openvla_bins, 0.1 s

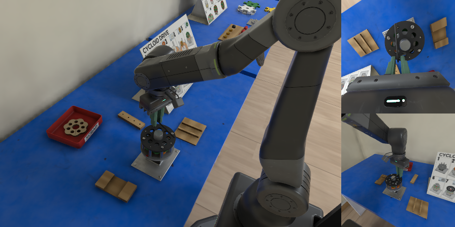R -47 23 809, -9 71 69, -72 43 -54, 14. Base. Camera 736, 9 -72 -69

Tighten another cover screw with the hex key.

128 128 128 128 128 128 43 128 128 128
